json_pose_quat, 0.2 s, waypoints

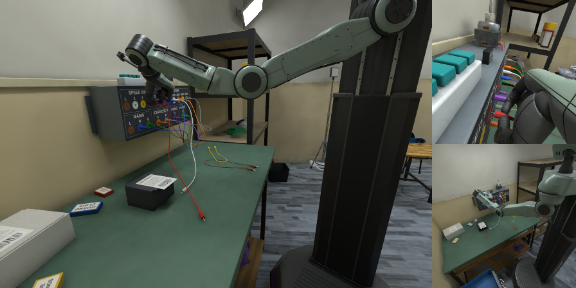R 440 -667 1112, -2 -48 -88, -96 -23 14, 0, tips 22 42 128, 25 66 132, 8 54 76, -13 52 68. Base. Camera 868 90 1173, -69 -67 -28, -69 73 -3
{"arm": {"position": [0.440, -0.667, 1.112], "rotation": [0.202, 0.771, -0.587, 0.144], "gripper": 0.000, "thumb": [0.022, 0.042, 0.128], "index": [0.025, 0.066, 0.132], "middle": [0.008, 0.054, 0.076], "ring": [-0.013, 0.052, 0.068]}, "base": [0.000, 0.000, 0.000]}

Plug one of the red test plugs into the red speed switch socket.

{"arm": {"position": [0.439, -0.671, 1.111], "rotation": [0.204, 0.769, -0.587, 0.150], "thumb": [0.027, 0.068, 0.113], "index": [0.031, 0.042, 0.115], "middle": [0.008, 0.054, 0.077], "ring": [-0.013, 0.051, 0.067]}}
